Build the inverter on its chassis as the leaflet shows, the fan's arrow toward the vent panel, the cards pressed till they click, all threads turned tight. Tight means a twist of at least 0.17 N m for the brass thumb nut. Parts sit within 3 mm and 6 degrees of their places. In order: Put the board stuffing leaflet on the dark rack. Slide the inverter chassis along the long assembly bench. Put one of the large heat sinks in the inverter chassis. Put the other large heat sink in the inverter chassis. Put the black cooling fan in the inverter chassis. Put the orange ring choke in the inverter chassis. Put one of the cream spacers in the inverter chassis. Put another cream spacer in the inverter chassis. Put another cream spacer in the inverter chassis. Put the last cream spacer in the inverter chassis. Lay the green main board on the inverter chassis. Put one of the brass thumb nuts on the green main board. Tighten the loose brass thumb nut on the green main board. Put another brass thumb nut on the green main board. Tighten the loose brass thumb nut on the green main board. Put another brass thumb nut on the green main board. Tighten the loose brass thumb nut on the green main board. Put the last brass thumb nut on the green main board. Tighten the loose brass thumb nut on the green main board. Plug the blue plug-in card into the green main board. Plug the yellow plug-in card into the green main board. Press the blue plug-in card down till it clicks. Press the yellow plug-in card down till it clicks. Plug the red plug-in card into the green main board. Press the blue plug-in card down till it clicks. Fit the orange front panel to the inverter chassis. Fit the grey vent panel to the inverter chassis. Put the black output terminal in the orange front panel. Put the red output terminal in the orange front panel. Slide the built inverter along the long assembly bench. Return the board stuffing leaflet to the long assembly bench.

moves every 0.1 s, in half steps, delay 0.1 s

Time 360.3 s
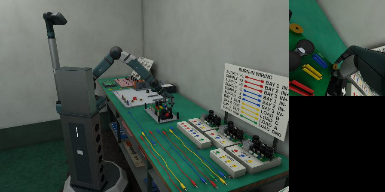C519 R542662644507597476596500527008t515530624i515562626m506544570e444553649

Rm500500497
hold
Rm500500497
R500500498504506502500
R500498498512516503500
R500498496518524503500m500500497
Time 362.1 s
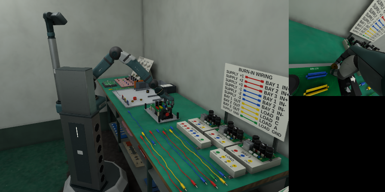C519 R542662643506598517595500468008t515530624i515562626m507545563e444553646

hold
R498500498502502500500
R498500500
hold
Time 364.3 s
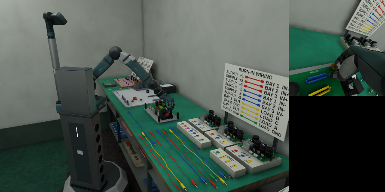C519 R542662643510597523591500460021t515522624i515571625m507545568e444553646

Rm499499504
hold
hold
R500496502486482505500m500500501
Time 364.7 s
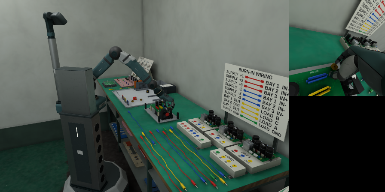C519 R542662643510597523591500460020t515523624i515571625m506544573e444553646

R502494504473464508500
R503494508467454508500
R503498508466452506500
R499500508466452504500
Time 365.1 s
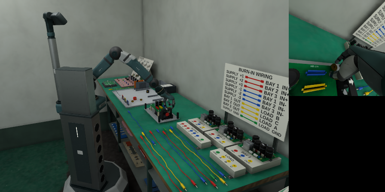C519 R542661644502600506599499484019t515523624i515571625m506544574e444553647

R499500508466452502500
R499498508466454498500
R497500508468458494500
R498504506480472497500
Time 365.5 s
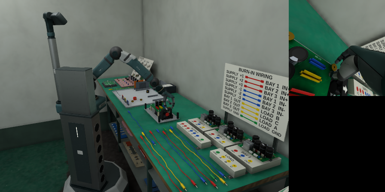C519 R542661644504598482598500519019t515523624i515571625m506544574e444553648

R498506502492490499500
hold
R500502500
hold
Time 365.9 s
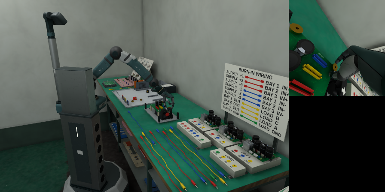C519 R542662644507597476596500527019t515523624i515571625m506544574e444553649

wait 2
Rt500505500i500496500
hold
Ri500496500
Rt500504500i500496500
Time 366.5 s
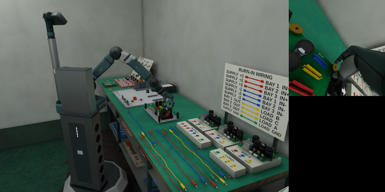C519 R542662644507597476596500527015t515526624i516568625m506544574e444553649

Rt500504500i500496500
Rt500504500i500496500
Rt500499500i500495500
Rt500507498i500493498m500500499
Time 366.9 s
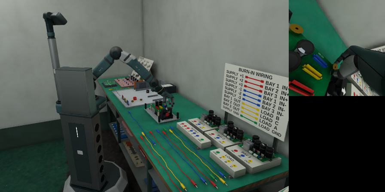C519 R542662644507597476596500527010t515528625i515564626m506544574e444553649

Rt501516495i502486495m500500497
Rt502520494i503483494
Rm500500497
Rt502519494i502483494m500500497
Rm500500497
Rm500500497
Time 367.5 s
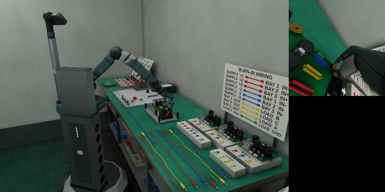C519 R542662644507597476596500527008t515530624i515563625m506544570e444553649

hold
R500498498504506500500m500500497
R500498496512516503500
R502498496518524503500
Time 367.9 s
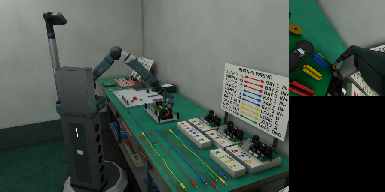C519 R542662644506597478597500524008t515530624i515563625m506544566e444553649

R502498496520526503500m500500497
R500498494520526501500
R500498494520526501500
R500500494520528501500
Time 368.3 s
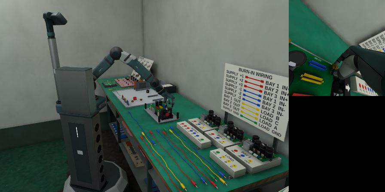C519 R542662644501600491600499505008t515530624i515563625m506544563e445553648

R500500494520528499500
R498500494518528497500
R498500494518526497500t502521493i503481493m500501500
R498500494518526497500t502522493i503480493
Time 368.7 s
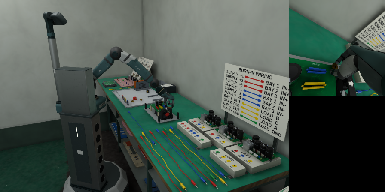C519 R542662644502600507598500483008t515530624i515563625m506544563e444553647

R496500494518528495500
R496500494518526493500
R496500496518526493500
R498500496514520495500
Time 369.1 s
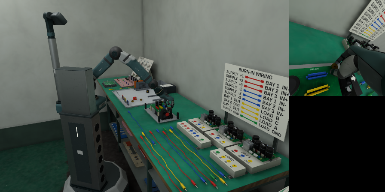C519 R542662644507598518594499466008t516531624i515563625m506545563e444553646

hold
hold
R500500498500500500500
hold
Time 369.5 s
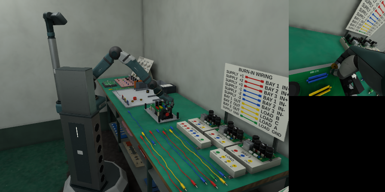C519 R542662643510597523592500460008t516531624i515563625m506545563e443553646

Rt501511497i502489497
Rt499500500i500500501
Rt500498500i500502500
Rt500496500i500504500
Rt500494499i500506499m500500502
Rt499494500i500506500m500501504
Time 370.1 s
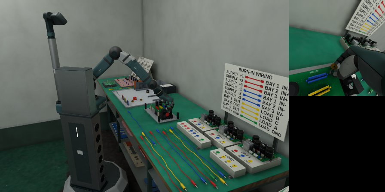C519 R542662643510597523592500460012t516528625i515565626m506545563e443553646

Rt499496500i500503500m500498508
Rt500499500i500501500m500498508
Rm500497505
Rt500501500m500500503
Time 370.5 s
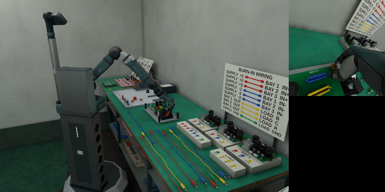C519 R542662643510597523592500460019t515523624i515570625m506543570e443553646

hold
Rm500501502
hold
R500498502494490502500
R502494504480474507500
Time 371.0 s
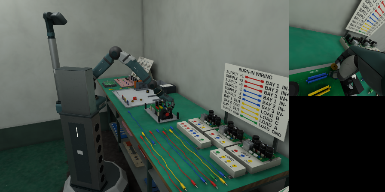C519 R542662643510597522592500460018t516524624i515571625m506543574e443553646

R504494506471460510500
R503496508467454508500
R501498508466452504500
R499500508466452502500
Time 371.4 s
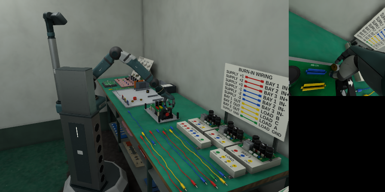C519 R542661644501600500600499493018t516524624i515571625m506543574e444553647

R499500508466452500500
R497502508466454496500
R497502508474464494500
R500504504486482497500
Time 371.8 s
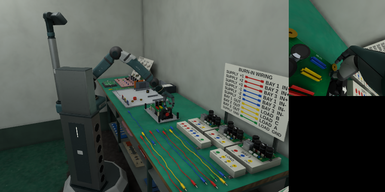C519 R542661644507597478597499525018t516524624i515571625m506543574e444553649

hold
R500504500
hold
hold
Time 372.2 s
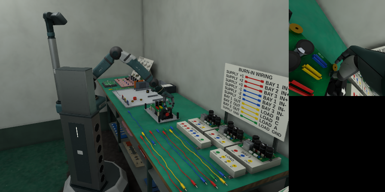C519 R542662644507597476596500527018t515524624i515571625m506543574e444553649

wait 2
Rt500505500i500496500
hold
Ri500496500
Rt500504500i500495500
Rt500504500
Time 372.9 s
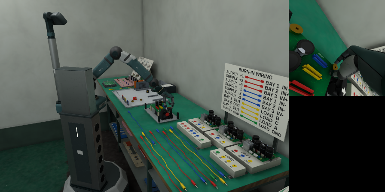C519 R542662644507597476596500527013t515527624i515567625m506543574e444553649

R500500500t500499500i500495500
Rt500504499i500496499
Rt501514496i502487496m500500498
Rt502523492i503480492m500500497
Rt502515496i502488496m500500497
